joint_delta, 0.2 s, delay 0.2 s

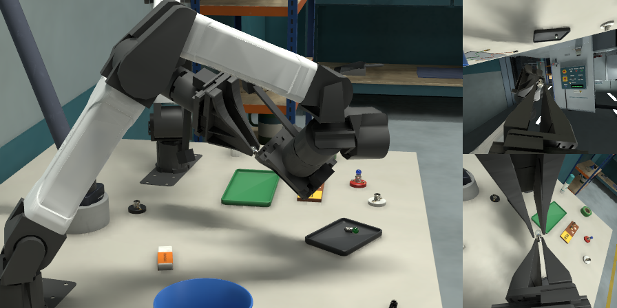R joints 31 35 79 69 35 51, 307 35 133, -45 69 -57, 50 72 47, 8. L joints 70 -18 140 -1 138 5, 286 44 142, 90 -28 -34, 39 87 31, 15. Camera 569 -1094 517, -25 92 -31, 96 26 -1

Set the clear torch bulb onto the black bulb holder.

R500500500500500499497 L500500503497500499494
